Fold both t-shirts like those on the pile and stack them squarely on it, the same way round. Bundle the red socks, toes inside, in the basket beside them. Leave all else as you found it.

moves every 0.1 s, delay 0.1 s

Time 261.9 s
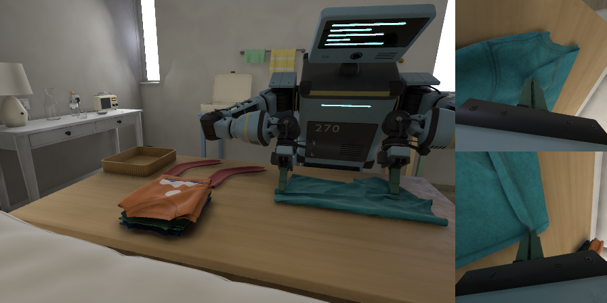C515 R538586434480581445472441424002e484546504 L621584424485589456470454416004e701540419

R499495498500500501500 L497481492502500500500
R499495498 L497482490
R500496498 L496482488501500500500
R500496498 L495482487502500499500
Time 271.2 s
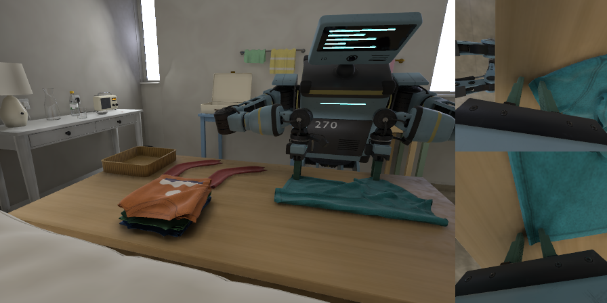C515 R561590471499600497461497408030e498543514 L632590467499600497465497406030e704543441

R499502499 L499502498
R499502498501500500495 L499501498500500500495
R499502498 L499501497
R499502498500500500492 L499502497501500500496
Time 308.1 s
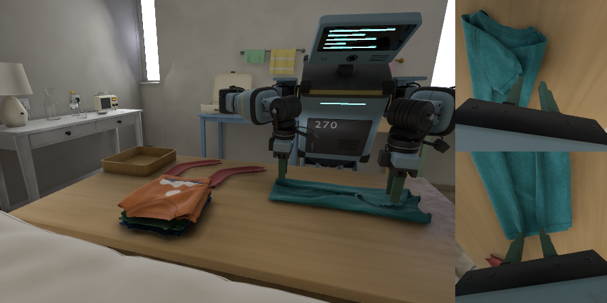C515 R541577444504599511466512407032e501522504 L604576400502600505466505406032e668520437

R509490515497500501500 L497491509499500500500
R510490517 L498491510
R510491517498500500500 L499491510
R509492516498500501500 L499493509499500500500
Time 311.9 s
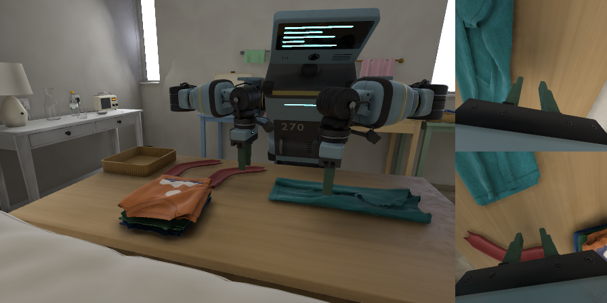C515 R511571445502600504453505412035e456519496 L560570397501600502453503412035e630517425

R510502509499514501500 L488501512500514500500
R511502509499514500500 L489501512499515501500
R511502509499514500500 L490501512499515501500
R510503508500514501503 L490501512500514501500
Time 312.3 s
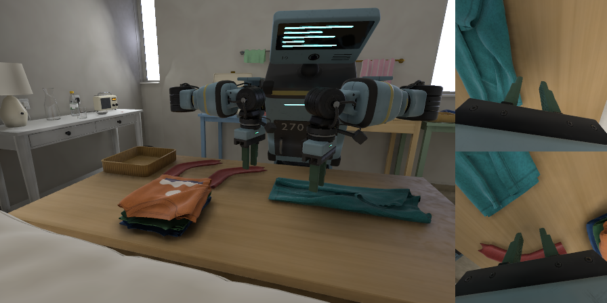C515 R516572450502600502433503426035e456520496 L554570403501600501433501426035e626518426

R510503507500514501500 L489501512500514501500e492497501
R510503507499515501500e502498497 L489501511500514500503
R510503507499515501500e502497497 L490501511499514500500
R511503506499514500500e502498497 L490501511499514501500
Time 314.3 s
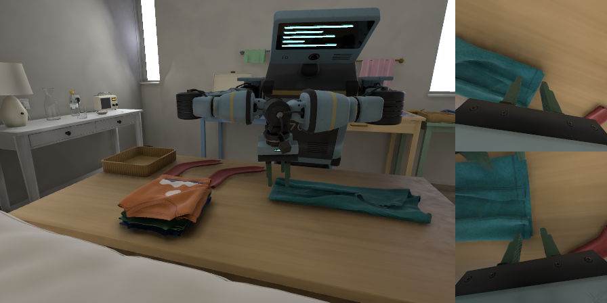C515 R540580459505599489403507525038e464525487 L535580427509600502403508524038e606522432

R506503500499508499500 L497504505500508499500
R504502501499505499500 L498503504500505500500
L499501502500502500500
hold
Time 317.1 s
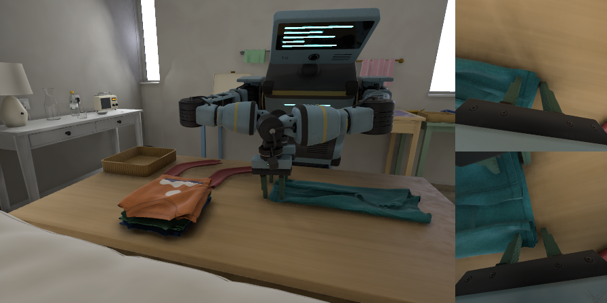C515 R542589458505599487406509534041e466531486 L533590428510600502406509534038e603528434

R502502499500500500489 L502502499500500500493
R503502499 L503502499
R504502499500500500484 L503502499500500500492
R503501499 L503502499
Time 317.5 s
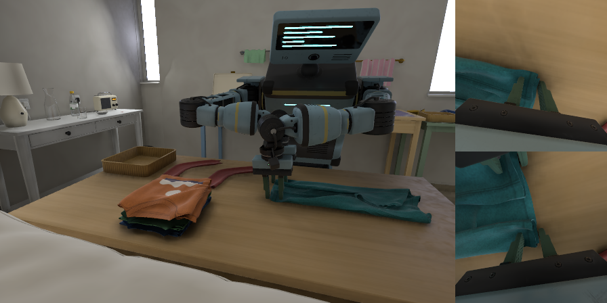C515 R543589458505599487407509534025e467531485 L534590427510599502406509534022e604528434

R502502499500500500492 L502502499500500500497
R502502499 L503502498
R501502499500500500496 L503502498501500500493
R502502499 L503502498
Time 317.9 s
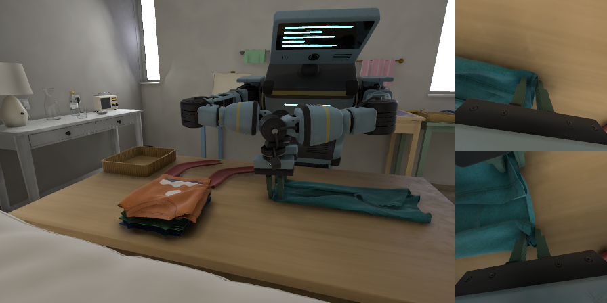C515 R544589458505599487406509534014e467531484 L535590427510599502406509534013e605528433

R502502499501500501495 L503502499500500500496
R502502499 L503502499
R502502499500500500496 L503502498500500500497
R502502499 L503502498
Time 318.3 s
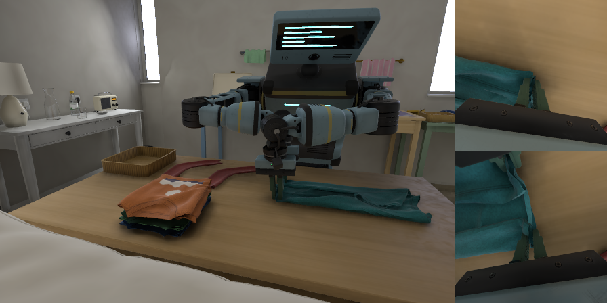C515 R544589457504599487406508534007e468531483 L536590427510599502406509534006e606528433

R503502499 L503502498
R503502499 L503502498
R503502499 L503503498
L502502499500500500490
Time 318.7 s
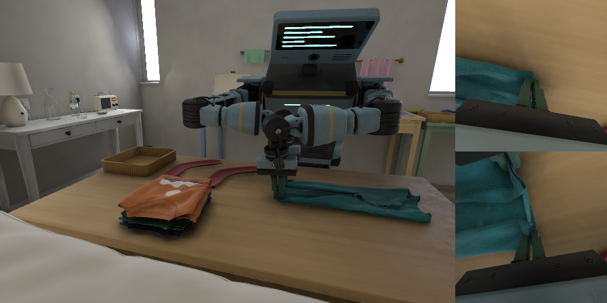C515 R545589457504599487406509534006e469531483 L537590426510600502406508534006e607528432

L502502499
hold
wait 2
R501497499 L502498499
R502492499501500501500 L503493499
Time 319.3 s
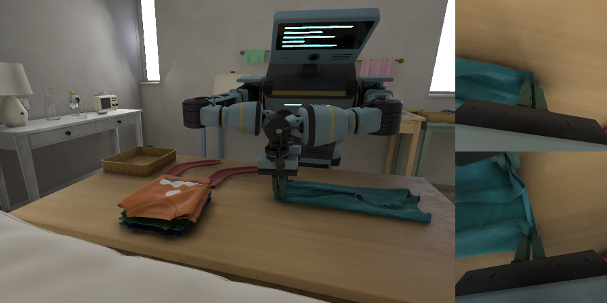C515 R546589457504599487406509534006e469531483 L537590426510600502407508535005e608528432

R503486499501500502490 L504485498501500502500
R504481499501500503500 L504479498
R506478498501500503500 L505477498501499502500
R507478498501500503500 L506478498501499503500
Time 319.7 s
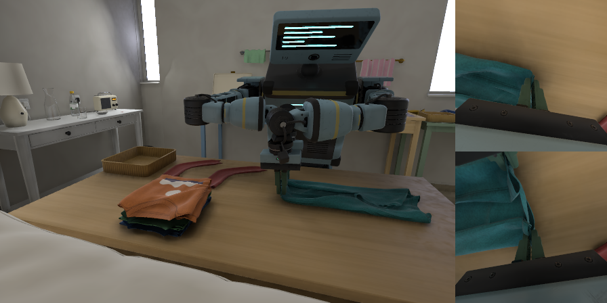C515 R547584456502599488406506534005e472528480 L538584426508600503406506535005e610525431

R507479498501500503500 L508478497501500503500
R508479497501500504500 L509479497502500503500
R510479496502501504500 L509479497502500504500e516489495
R511479496502501504500 L511480496501500504500
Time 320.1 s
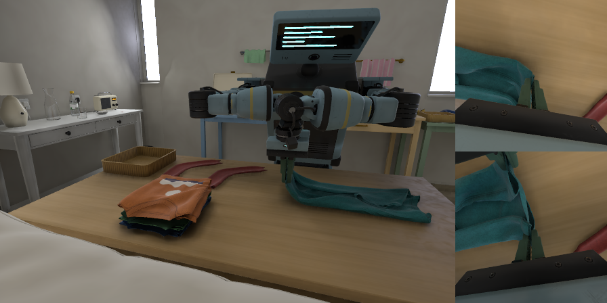C515 R550574455497599490406501534005e477522476 L542574425503600505406502534005e616522428

R512481496501500504500 L512481495501500504500
R513483496501500504500 L513482495502500504500
R514483495501500505500e524483490 L514483495502500504500
R515484495501500505500e525482491 L515485494502500505500
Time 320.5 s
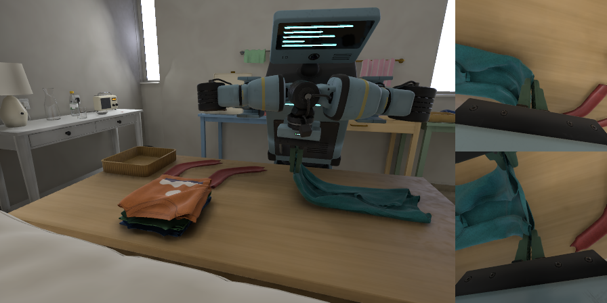C515 R555566453491599492406495535005e485516472 L547566423497600507406495534005e624518426

R515487496502500505500e523480493 L515488495502500504500
R513490496502500504500 L513490495501500504500
R509494496e514485498 L510494497501500503500
R506496497500500501500 L506495497
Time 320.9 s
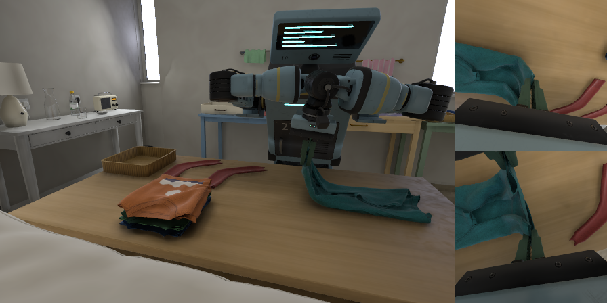C515 R562560451484599495407487534005e495508468 L553560420491599509407488534005e633517425

R503498499 L503498499
hold
hold
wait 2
B500504500
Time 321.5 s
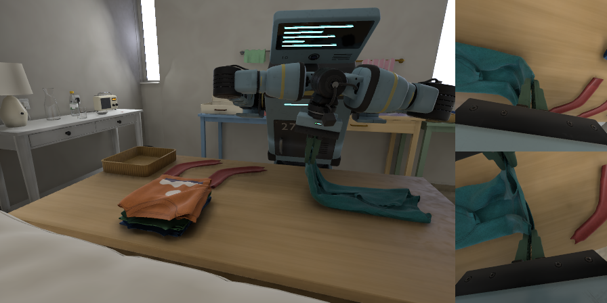C515 R563559450484599495407486534005e498505468 L555559420490599509407487534005e635517424

B500509500
B500516500
B501522500
B501527500
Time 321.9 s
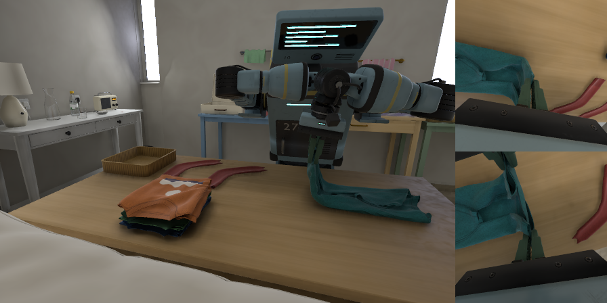C515 R566559449484599495407487534005e501505467 L558559419490599509407487534005e639517423

B501530500
R501500500 B500533500
L500500500 B500534500
B501534500
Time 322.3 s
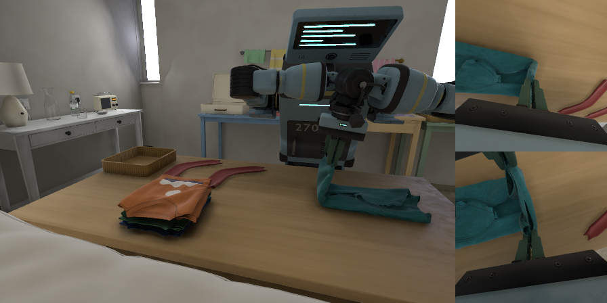C515 R581559444484599495407486534005e517505462 L572559414490599509407487534005e655517418

B501533499
B501530499
B501526500
B501521500
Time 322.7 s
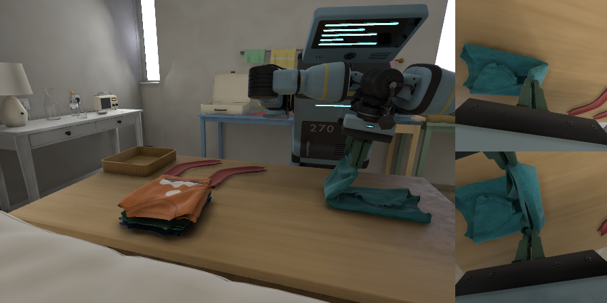C515 R593559440484599495407486535005e527505458 L584559410490599510407487534005e664517414

B500516500
B500510500
hold
hold
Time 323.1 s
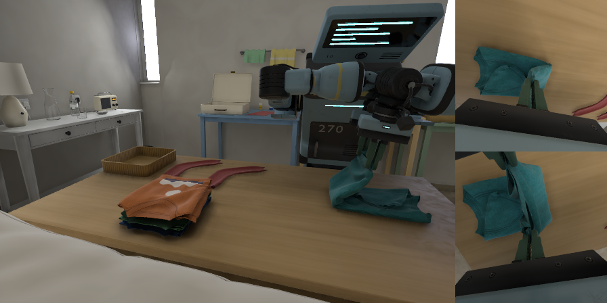C515 R600559438483599495407486535005e534505456 L591559407490599510407487534005e671517412

B500500500
hold
hold
hold
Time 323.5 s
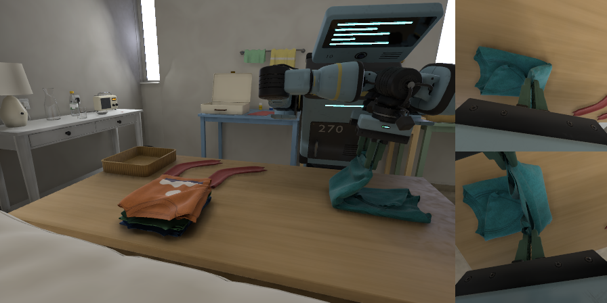C515 R600559438484599495407486535005e534505456 L591559407490599509407487534005e671517412

hold
hold
Re500512497
Re500523496
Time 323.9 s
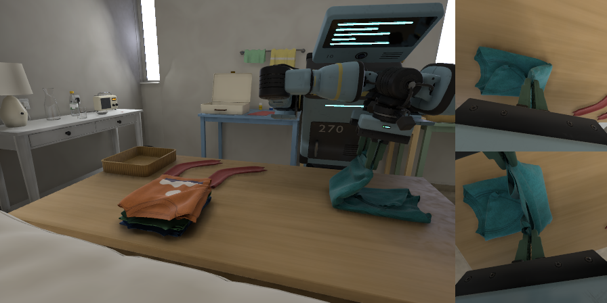C515 R600559438484599495407486535005e534505456 L591559407490599509407487534005e672517412

R500500500e503528495
Re504527496
R501500500e505523497 L501500500
R504500498e506509498 L504500498
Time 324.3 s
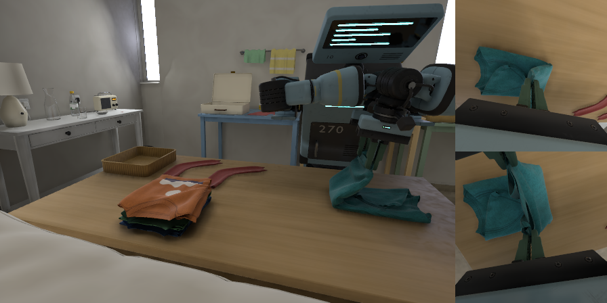C515 R600559438484599495407486535005e535516454 L591559407490599510407487534005e672517412

R509502497499500500500e507497498 L508502497
R514503495e509488498 L513503495
R517505493499499500500e512484498 L517504493500500499500
R518506492498499499500e515484498 L518505492
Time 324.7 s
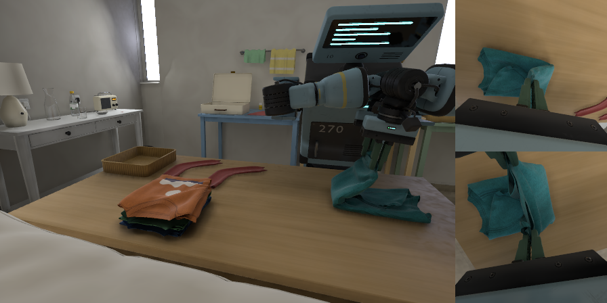C515 R603559436484599494407487535005e538516453 L594559406490599509407487534005e675518411

R517507493e514483499 L517507493500500499500
R516507494498500499500e515486499 L516508494499500499500
R516508494e515495498 L516508494
R515509494e514501498 L515509494
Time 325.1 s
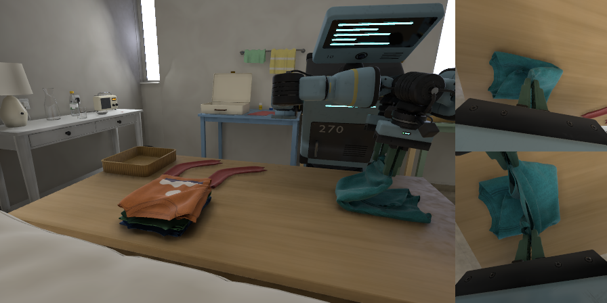C515 R611562433485598492407488534005e545509452 L602562403491599509407489534005e681519411

R514510494499500500500e515504498 L514509494e508502500
R514511495498499501500 L513510495501500501500
R514514496499499502500 L514515496501500502500
R513515495499500503500 L514515495500500503500
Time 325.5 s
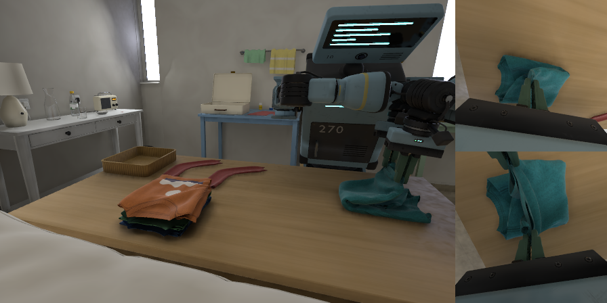C515 R618567430484598490407488534005e554511451 L609567400491599509407488534005e689523412

R512516496499500503500 L512516495501500502500
R510516497499500502500e513514499 L509516496501500502500
R509516497e510522499 L508517497
R507517497500500501500e510526499 L507518497500500502500
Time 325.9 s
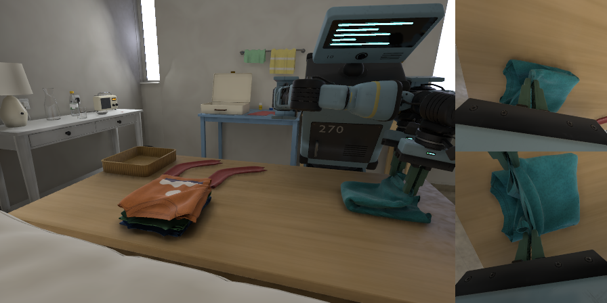C515 R623574428480597489407485534005e560518450 L614574398488599510407485534005e695526413

R506518498e508526500 L506519498
R505516498500500501500e506522501 L504515498
R503513499e505517501 L503513499500500501500
R502510500e503514501 L502511499
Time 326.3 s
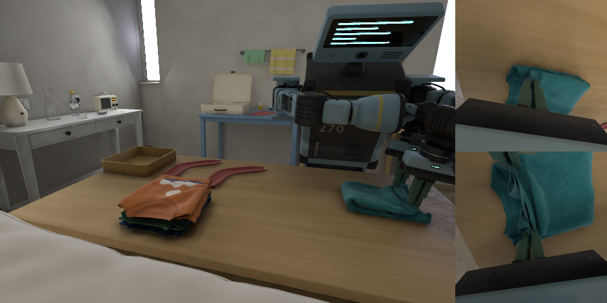C515 R625582428479597490407483534005e563528450 L616582397486599510407484534005e697530414

R501506500500500501500e502509501 L501506499
R500503500e503504500 L500503500
hold
R500500500
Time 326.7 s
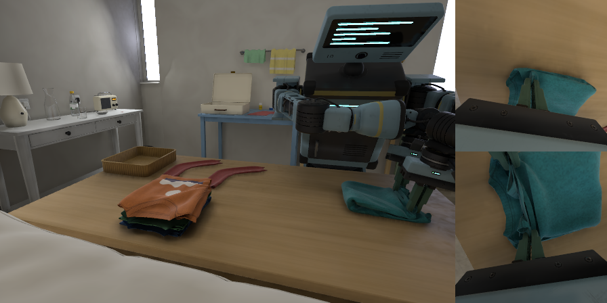C515 R626584428478597490408483534005e564530450 L617584397486598511407483534005e698531414

hold
hold
R502500500500500499500 L502500500
R504500501499499498500 L504500500
R505500502499499498500 L505500500500500499500
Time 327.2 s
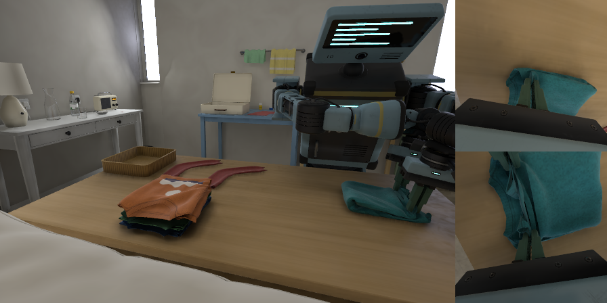C515 R626584428479597489407484534005e564530450 L617584397486598510407483534005e699531414

R505500502500500498500 L504500500
L503500500
hold
hold
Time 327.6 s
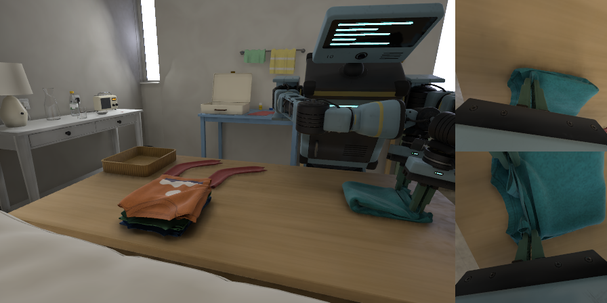C515 R628584428481598489407486534005e564531450 L619584397487599510407484534005e699531414

hold
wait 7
R502500499499500498510 L501499500500500499510
R505499499498500497516 L503499499499500498516
R507498498498500496500 L506499498499500496500
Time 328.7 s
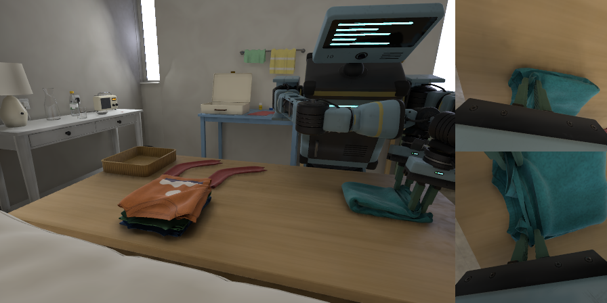C515 R629584428483598488407488534020e563531450 L619584397488599510407485534020e699531414

R509499497498500494506 L509499497499500495506
R510501496498500493500 L510501496498500496500
R510502496498500494504 L510502496498500496504
R511501496498500494500 L510501496499500496500
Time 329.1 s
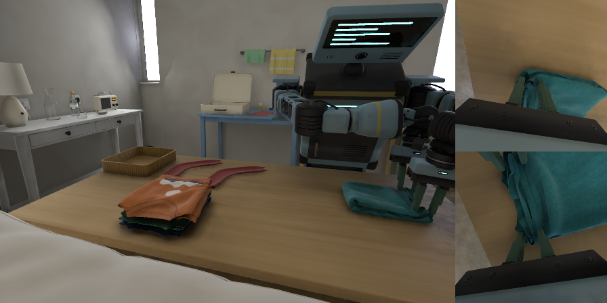C515 R632584426491598485406497534030e563532450 L623584396494599508406492534030e699530414

R511500496498500494500 L511500496499500496500
R512500496498500494500 L512500496498500495500
R511499497498500494500 L511499496498500495500
R508498498498500495500 L508498497499500496500
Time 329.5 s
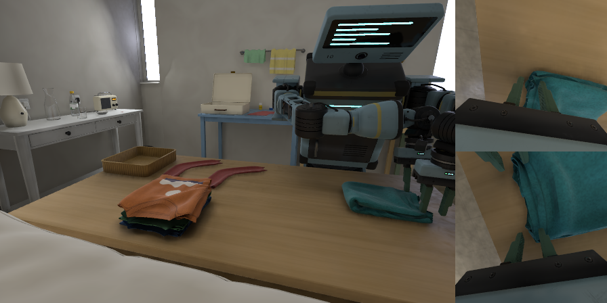C515 R638584425500598481406506534031e563533451 L628584394501600506406499534031e700529414

R504497498499500497503 L504497499499500497503
R502495499499500498500 L501495500499500498500
R500493500499500498504 L500493500499500499503
R499492501 L499491500500500499500
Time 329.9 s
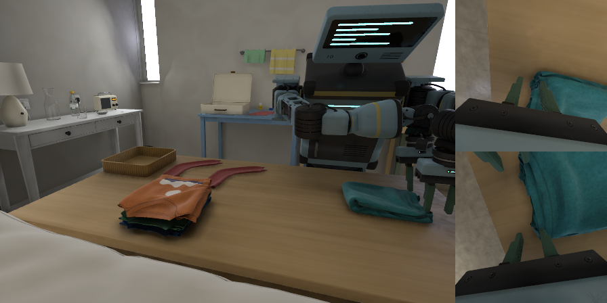C515 R639582424504598480407511534035e563534451 L630582393505600504406503534036e700528414

R498491501500500499500 L499490501500500499500e497492499
R497489501 L499489501e497492499
R497487501500500499500 L499488500500500499500e497492499
R497488501 L498488500500500499500
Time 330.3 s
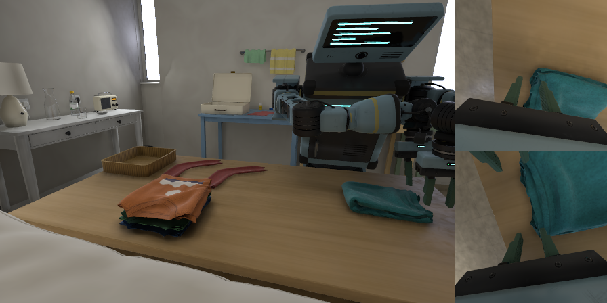C515 R638578424506598479407513534035e561532450 L629578394506600504406504534036e699525414

R496490501500500500503 L498489501499500499503
R497492501 L498492501
R498494501499500499500 L498495501
L499497500
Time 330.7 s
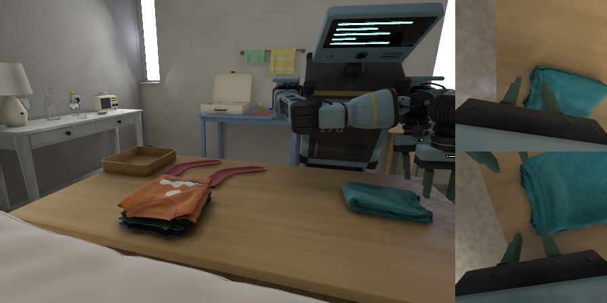C515 R637574425507598479407514534038e559530450 L628574394507600503406505534039e698522413

R500499500500500500500
hold
R500500500
hold
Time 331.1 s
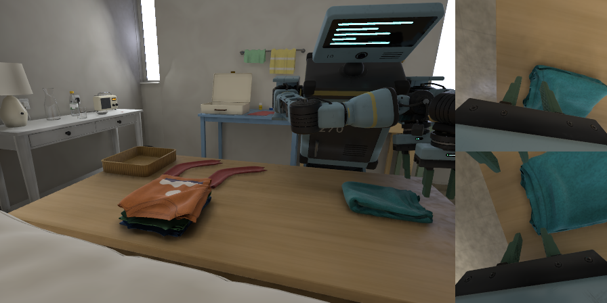C515 R637573425507597478407514534038e559530450 L628573394507600503406505534039e698522413

hold
R494498502 L494498503
R488495504501500500504 L487495505500500499504
R479492506e480494500 L477492509500500498500
R473491509502500499503 L470491512500500498503
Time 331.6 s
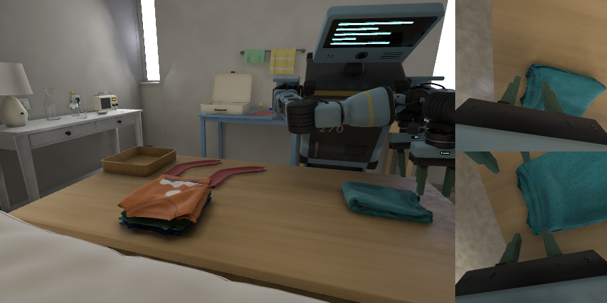C515 R633572426507598479407514534042e556530450 L624572395508600503406506534043e695522413

R470491510 L468491512499500498500
R469493510502500500503 L468492512
R469496510502500500500 L469495513499500498500e467494499
R469498511502500500500 L469497513499500498503e468492501
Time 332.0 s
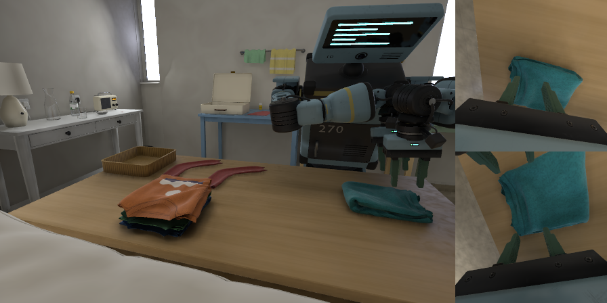C515 R620568431508598481407514534048e543529452 L610568401510599502406509534045e682520411

R468499511502500500500 L468499512
R468500511 L469501512500500499500
R468503511502499500500 L470503512500500498500
R468503511502499499500 L470503512
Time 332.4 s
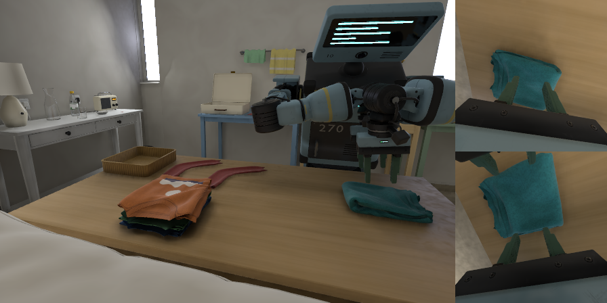C515 R606568436509598483407514534048e530530456 L597568406513599502407512534048e667518412

R471504510 L474504511499500499500
R476504509501500500503 L478504509
R483503506 L485503506
R489503503501500500500 L490503504500500500500
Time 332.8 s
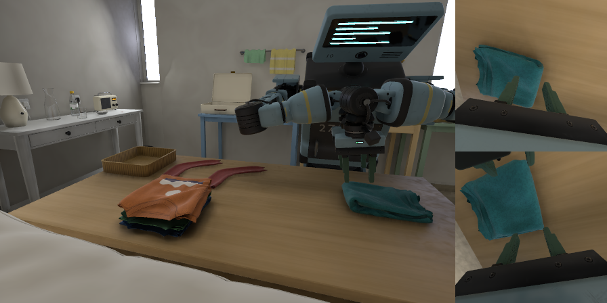C515 R594570440510598485407514534051e517533462 L586570411515599501407514534048e655519415

R494502502 L495502502
hold
hold
hold
hold
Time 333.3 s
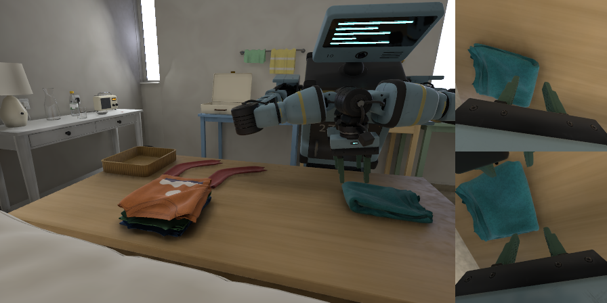C515 R592570441510598486407514534051e514534464 L584570411515599501407514534048e652519416

hold
R500502499 L500502500
R500505499 L500505500
R500508500 L500509499
R500511500 L500511499
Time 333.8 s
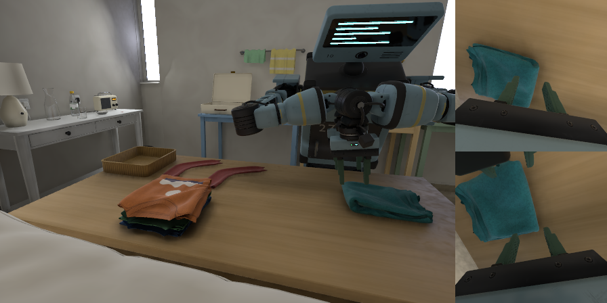C515 R592572441510598486407514534051e514535465 L584572411515599501407514534048e652521416

R500512500 L500511499
R500512500 L500511499e500502500
R500512500 L500512499
R499511499 L500512499
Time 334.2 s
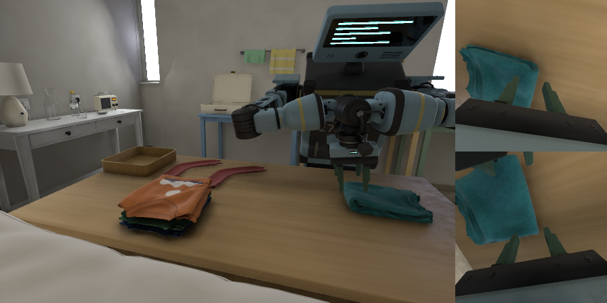C515 R592577441509599486407514534051e514537465 L584577411515599500407514534048e652522416

R499511499e499503501 L500512500
R500512500e498503501 L500512499
R500512500 L500512499
R500511500 L500511499
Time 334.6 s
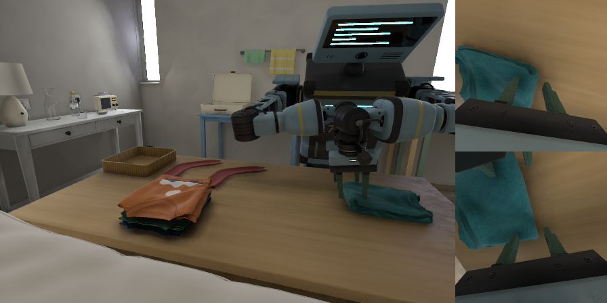C515 R592582441509598486407514534051e514539466 L584582411515599501407514534048e652525416

R500510500 L500510500500501500500
R500508500 L500509500
R500506500 L500506499
R500504500 L500504499
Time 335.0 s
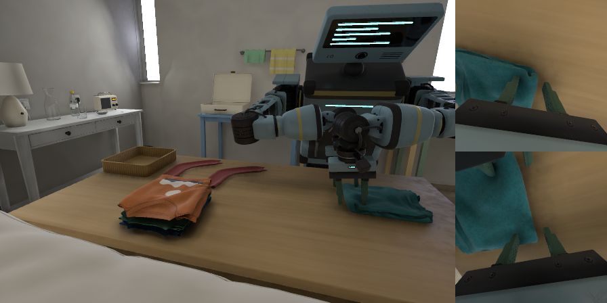C515 R592586441509599486407514534051e513542467 L584586410515599500407514535049e652528416

R500502500
R500501500
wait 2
L500501500
R500501500
L500502500
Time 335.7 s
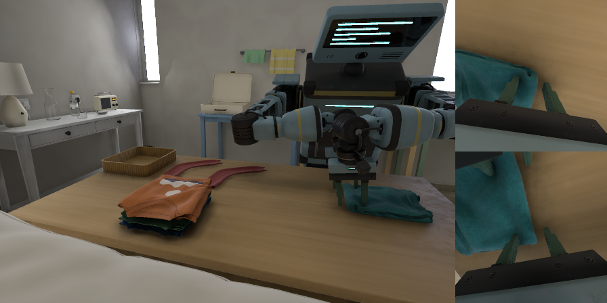C515 R592587441509598486407514534051e513542467 L584587410515599500407514535049e652528416

R500502499 L500502500
R501502499
R501502500 L501501500
R500502500 L501502500
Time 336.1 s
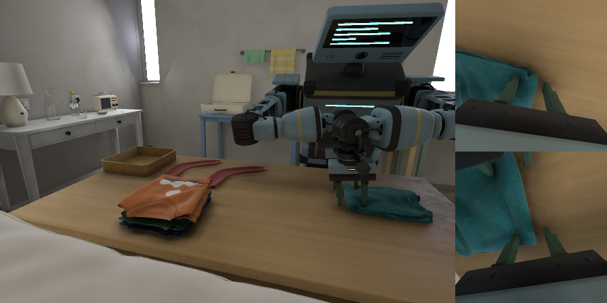C515 R592588440509598486407514534051e514543467 L584587410515599500407514535049e652528416

R500502500
R500502500
L500501500
R500501499
